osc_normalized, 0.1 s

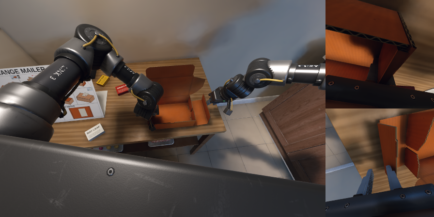R 527 -193 873, 20 23 -95, -29 94 17, 31. L 450 137 824, 41 10 -91, -24 97 0, 10. Base. Head 8 60. Camera 114 8 1475, 49 7 -87, 14 -99 0

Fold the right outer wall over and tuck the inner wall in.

[-0.007, 0.073, 0.066, -0.011, -0.036, -0.008, 0.12, 0.000, 0.000, 0.000, 0.000, 0.000, 0.000, 0.84, 0.000, 0.000, 0.000, 0.000, 0.000]
